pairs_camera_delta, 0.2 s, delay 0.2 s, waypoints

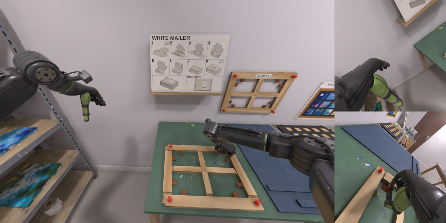R 316 239 635, 3 83 55, 100 -2 -3, 9, tips 18 30 107, 18 63 108, 6 45 63, -10 42 56, -22 41 51. L -308 -5 478, 0 83 55, -5 55 -83, 96, tips 15 12 123, 21 -106 124, 4 -106 125, -13 -107 122, -28 -104 102. Base. Camera 593, 0 -84 -54

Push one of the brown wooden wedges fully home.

R: position x=+0 y=+21 z=+5 rotation rx=+0.4 ry=+0.7 rz=+1.6 grip=-9 thumb thumb_x=+0 thumb_y=+8 thumb_z=-4 index index_x=+1 index_y=-8 index_z=-4 middle middle_x=+0 middle_y=-1 middle_z=+1 ring ring_x=+0 ring_y=+2 ring_z=-1 little little_x=+0 little_y=+1 little_z=+0 | L: position x=+0 y=+1 z=+1 rotation rx=-0.7 ry=-0.2 rz=-0.1 | base forward=+0 left=+0 turn_left=+0.0
